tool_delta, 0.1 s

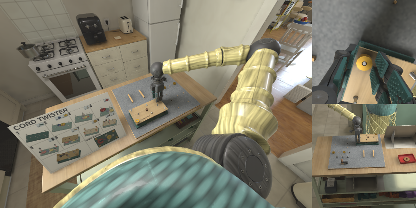R 9 603 576, 0 100 0, 53 0 -85, 36. Base. Head -36 50. Camera 1593, 0 76 65, 100 0 0

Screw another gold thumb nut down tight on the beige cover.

R500501500500500452500 B500500500
